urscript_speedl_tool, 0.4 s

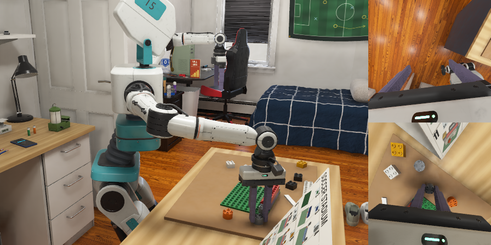R 238 578 954, 0 100 0, -99 0 -11, 30. L 198 343 1941, 0 100 0, 10 0 -99, 128. Base. Camera 610, 0 28 96, 100 -1 0

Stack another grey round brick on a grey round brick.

speedl(in_tool([-0.024, -0.016, -0.071, 0.00, 0.00, 0.36]), a=5) # right
rq_move(255) # right
speedl(in_tool([0.000, 0.000, 0.000, 0.00, 0.00, 0.00]), a=5) # left
rq_move(0) # left
set_base([0.000, 0.000, 0.000])
